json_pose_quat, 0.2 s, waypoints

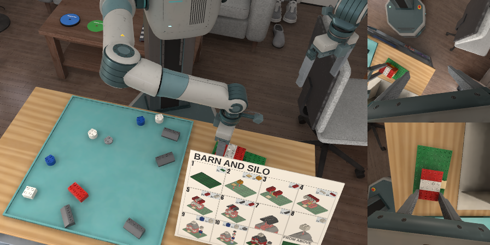R 614 11 64, 0 0 -100, 81 -59 0, 63. L 550 331 287, 0 0 -100, -15 99 0, 128. Base. Camera 1213 -349 1064, -58 20 -79, 26 96 6
{"right": {"position": [0.614, 0.011, 0.064], "rotation": [0.000, -0.891, -0.454, -0.003], "gripper": 0.063}, "left": {"position": [0.550, 0.331, 0.287], "rotation": [0.000, 0.076, -0.997, -0.001], "gripper": 0.128}, "base": [0.000, 0.000, 0.000]}

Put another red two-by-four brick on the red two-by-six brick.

{"right": {"position": [0.613, 0.011, 0.067], "rotation": [0.001, -0.891, -0.454, -0.002], "gripper": 0.053}, "left": {"position": [0.549, 0.331, 0.287]}}
